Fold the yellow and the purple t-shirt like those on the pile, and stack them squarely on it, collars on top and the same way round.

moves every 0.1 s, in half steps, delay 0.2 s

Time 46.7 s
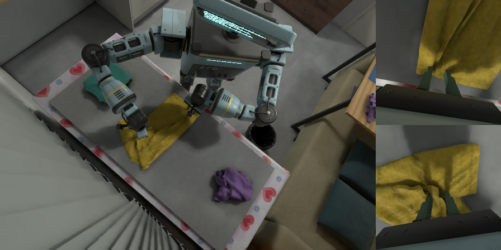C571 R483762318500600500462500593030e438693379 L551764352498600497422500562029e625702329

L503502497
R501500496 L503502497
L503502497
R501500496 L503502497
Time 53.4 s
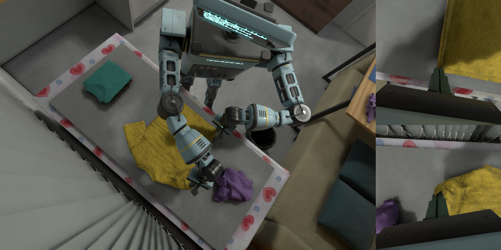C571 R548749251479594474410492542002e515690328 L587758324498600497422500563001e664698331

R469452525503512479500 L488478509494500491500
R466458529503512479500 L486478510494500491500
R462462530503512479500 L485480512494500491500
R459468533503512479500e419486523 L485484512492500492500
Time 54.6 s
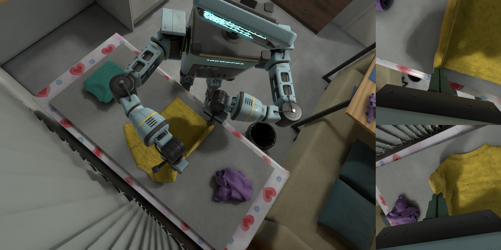C571 R525731271515596477427526564002e468686342 L578749332515597483424523561001e644690327

R458524536502510483500 L483510513494500493500e459482502
R458530536504510483500 L485512512496500491500e459484502
R459532533501510481500 L485514512496500491500e459492502
R463538532501510481500 L485518512494500493500
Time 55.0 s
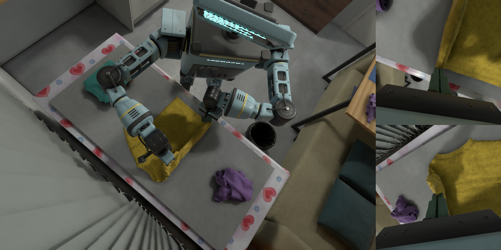C571 R515735279525594476436535569002e455690353 L574750335520595478425530560001e636687327

R464540530502512483500e462516551 L487518512494500493500
R468542527502512483500e467512550 L486518510494500493500
R469548525501510481500 L488522509494500493500
R473550524501510481500 L490522509494500493500
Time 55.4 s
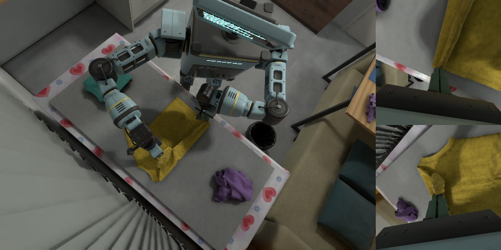C571 R507743286536590475447542574002e446695364 L570754337526593475427536558001e627686328

R474552521502510483500 L489524507494500493500
R478550518502510483500 L491524506494500493500
R485544514500510485500 L493520506496500493500
R490534509499508490500 L495516503497500495500
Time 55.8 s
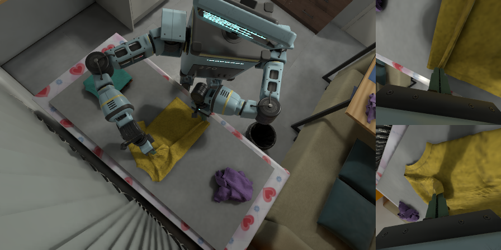C571 R501753291545585472459547578002e440699374 L568759339531590470429543556001e620688329

R495516503500502494500
hold
R500500500 L502500499
hold
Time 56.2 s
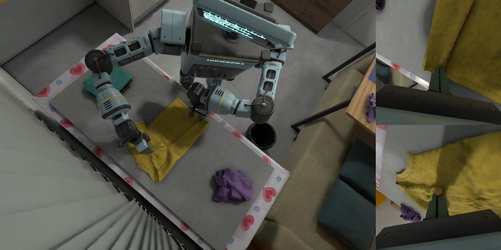C571 R498760293551581470467550580002e439701378 L567762340534588468431547555001e616690330

hold
hold
hold
R502496499500502500524 L502496499500500500523
R502490499 L501492498
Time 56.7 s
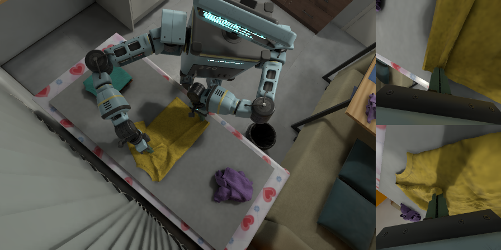C571 R498760293551581471467550580002e439701378 L567762340534588468431547555001e616690330

R497486505500500500500 L496486501
R491484513 L491484506
R488484516 L488482511
R488484518 L488484511
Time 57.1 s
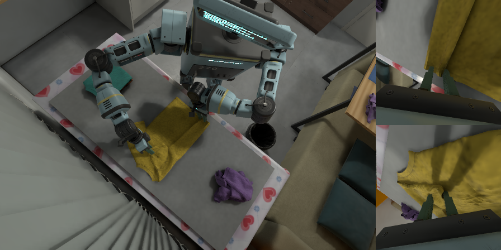C571 R498758294551581471467550580026e439701378 L567760340534589468431546555024e617689330

R488484516 L488484509
R488484516 L490484509e487478505
R486484516501500502500 L488486509501500502500e485472506
R486484516501500504500 L486488510503500503500e489474505
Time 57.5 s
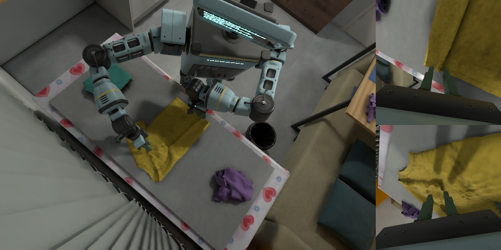C571 R496755297551581470467550580026e437699382 L564756342534588468431546555024e614688331

R486488518504500507500 L487488512505500505500
R486486516507502511500 L487488512506500509500
R486486516508502514500 L486490510506500509500
R484486519508500514500 L486490510506500509500
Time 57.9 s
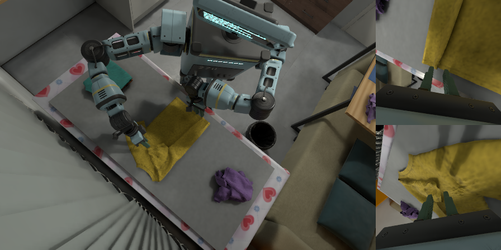C571 R492752301548583472466547581026e435697386 L561753345531590470430543557024e612683332

R482488519507500513500 L485490512509500510500
R482488519507502513500 L483492513509500510500
R484488519508502514500 L485492512508500508500
R484488517508502514500 L484490510506500509500
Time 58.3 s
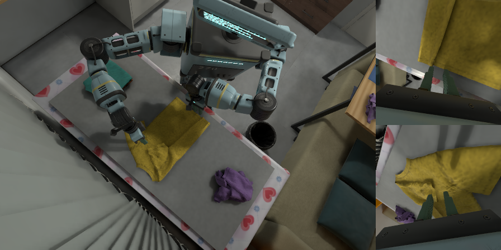C571 R489749305539589476462539584026e435695387 L558751347525594476427534559024e613683331

R484486517507500513500 L484492510507500511500
R484488519507500513500 L485492512507500511500
R482486519508502514500 L485492512509500510500
R482486519508502514500 L483492513509500510500
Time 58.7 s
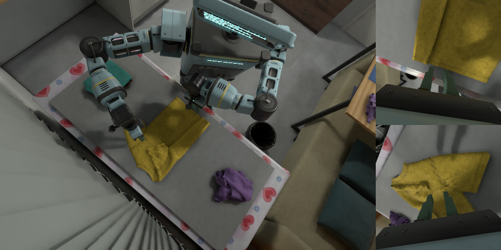C571 R486746309530594481459530586026e434694388 L555750349518596481425526560024e614684331

R484488519507500513500 L482494511506500509500
R484488519507500513500 L482494511506500509500
R482486519507502513500 L483494513509500510500
R484486519507502513500 L483496513509500510500
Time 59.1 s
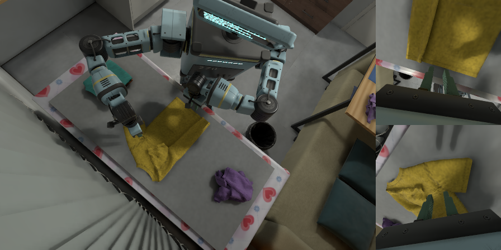C571 R482743313520597486457521588026e434693388 L551748352511598486423518561024e615685331

R488490516505500511500 L486498510506500507500
R490494511504500507500 L489498507503500505500
hold
R499500502501500502500
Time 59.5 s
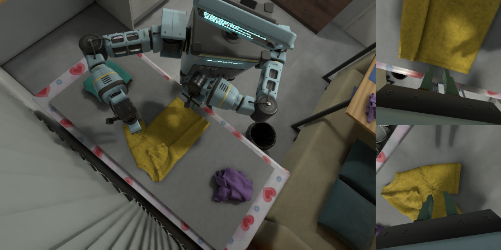C571 R479741317512599490457514589026e434692388 L548747354505599491422510562024e616687330

L500500500
R500500500
B500500499
B500500489
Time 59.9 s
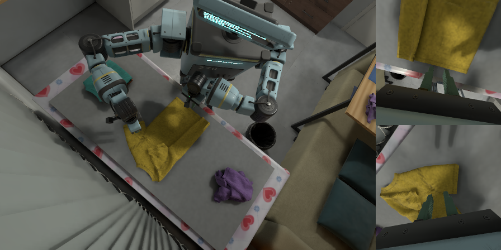C571 R478741317510599491457513589026e434692388 L547747355504600492422509562024e616687330

B500499473
B499499455
B499499444
B499499440
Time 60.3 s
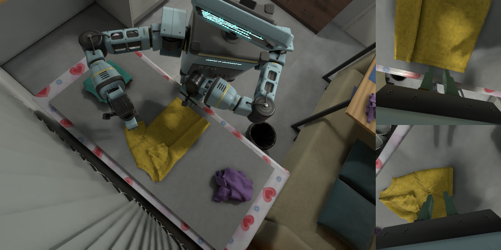C571 R473741322510599490461513591026e433692393 L544747356504600492425508566024e612687329

B499499446
B499499458
B499499476
hold
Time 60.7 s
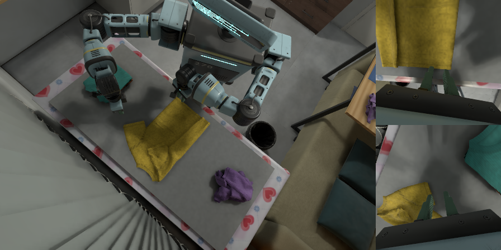C571 R458741342508599489477513597026e430692419 L533747364502600491438509578024e596687325

hold
hold
hold
hold
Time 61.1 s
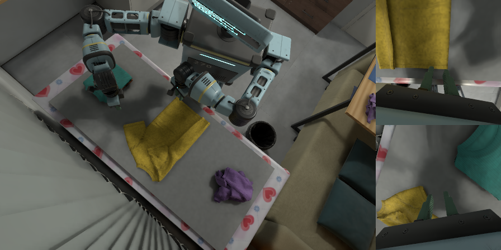C571 R456741345508599489480513597026e430692425 L531747365502600491440509579024e592687325

hold
R508510490501498502503 L497506505502496499503
R516522475503498503500 L496514507502490499500
R525536460505496505500 L493524512504484501500
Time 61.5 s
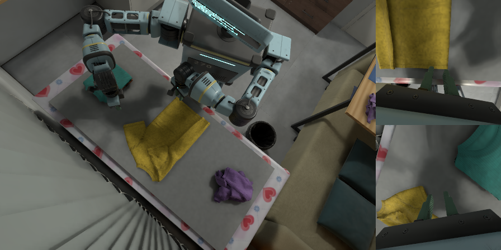C571 R456741345508599489480513597026e430692425 L531747365502600491439509579025e592687325

R529542451506494507500 L489530515504480501500
R534546448506494507500 L488532518504478501500
R533546450506494507500 L489532520506480500500
R526538458505494505500 L491526515504484501500
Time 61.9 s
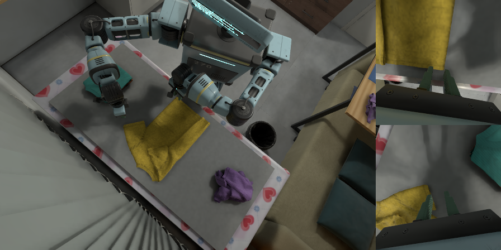C571 R461749336504600493476508597029e431695414 L530752368503600494430506571027e590690326

R519526470503496503500 L495518512502488501500
R511514485 L496508507502492501500
hold
R500500500500500500500 L500500500
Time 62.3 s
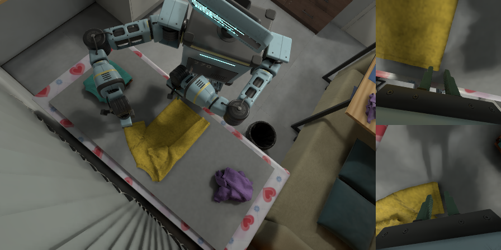C571 R466756328501600496472504596029e435698401 L528757371503600497422504563027e588694327

hold
hold
hold
R500506500 L500508500
R500516500 L502516499
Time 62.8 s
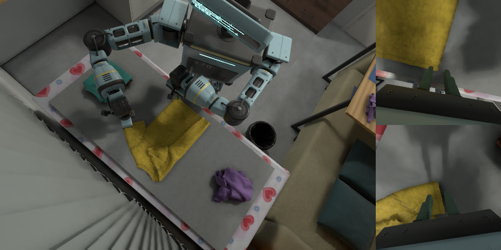C571 R466756328501600497472504596029e435699400 L528757371503600498422503562027e588695327

R499526498 L501524498
R499532498 L503530495
R500530500 L501528498500502500500
R502520499 L501518498
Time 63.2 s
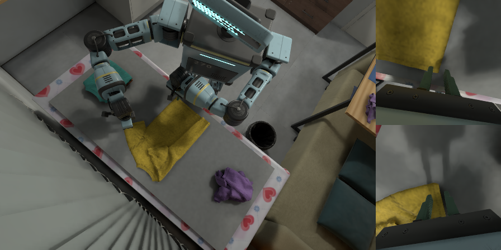C571 R466760328501600496472504596029e435700400 L528761371503600498422504562027e588696327

R500510500 L500510500
R500504500
hold
hold
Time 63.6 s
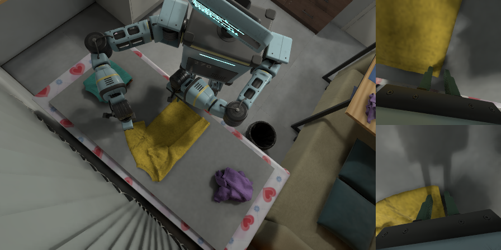C571 R466764328501600496472504596029e435702400 L528765370503600498422503563027e589698327

hold
R500504500 L500502500
L500504500
R500506500 L500506500
L500506500
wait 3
R500504500
hold
hold
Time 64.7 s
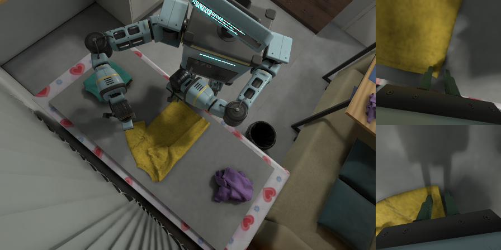C571 R466764328501600496472504596029e435702400 L528765370503600498422504563027e588699327

R501504498502500501471 L502504499500500500473
R501504496 L503504497
R503506495 L505504495
R501506496 L503504497
R501506496 L505504497
R502506493 L507504494
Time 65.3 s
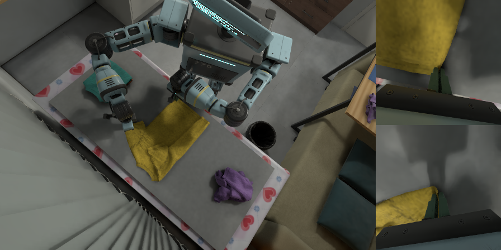C571 R467764327501600497472503596002e436702399 L529765370503600497422504563002e589698327

R502506493
hold
hold
hold
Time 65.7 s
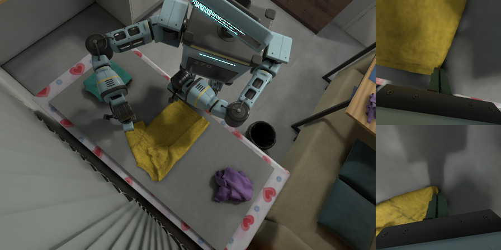C571 R467764326500600497472503596002e436702397 L530765369503600498423504563002e590698326

R505492495501496502500 L505500495501500502500
R508478490503490503500 L507494494503500505500
R515462486505484505500 L508484492506500507500
R518450483506482509500 L508478492506498509500
R522444482507482511500 L509478494506500509500
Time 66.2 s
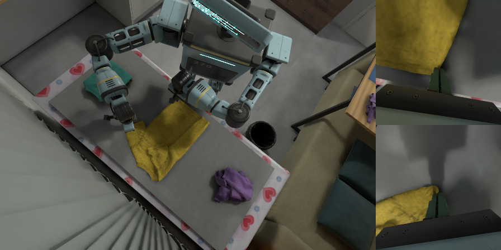C571 R468762325499600498469502595002e437701396 L530765369501600499423502563002e592698325

R526446479509480510500 L511478493509500510500
R529452476508480508500 L512478491509500510500
R530456474508482508500 L512480491508500508500
R532458471507482511500 L514482490508500508500
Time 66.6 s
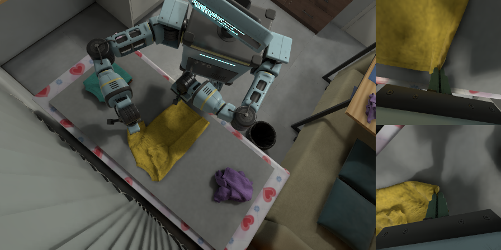C571 R472750321493600503456495590002e441698387 L532760367494600504423493563002e598697321

R535460468507480511500e538472447 L515484488508500508500
R539466467508480508500e540466448 L515486488507500511500
R541470467508480508500e545460449 L515488488507500511500
R542476464509480510500e549460450 L517490487509500510500
